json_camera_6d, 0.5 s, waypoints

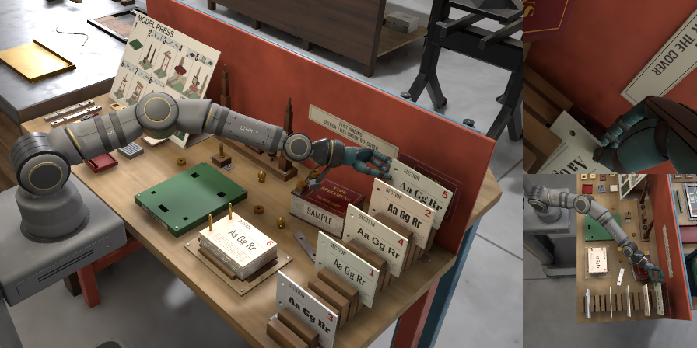R 286 2 1185, 76 53 -38, 63 -45 63, 0, tips 13 33 104, 17 44 105, 4 45 105. Base. Camera 1765, 3 -80 -60
{"arm": {"position": [0.286, 0.002, 1.185], "rotation": [-0.163, 0.720, 0.675, 0.631, -0.450, 0.632], "gripper": 0.000, "thumb": [0.013, 0.033, 0.104], "index": [0.017, 0.044, 0.105], "middle": [0.004, 0.045, 0.105]}, "base": [0.000, 0.000, 0.000]}

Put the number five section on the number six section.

{"arm": {"position": [0.264, -0.088, 1.147], "rotation": [-0.247, 0.760, 0.601, 0.622, -0.351, 0.700], "gripper": 0.000, "thumb": [0.017, 0.064, 0.085], "index": [0.015, 0.022, 0.092], "middle": [0.005, 0.033, 0.098]}, "base": [0.000, 0.000, 0.000]}
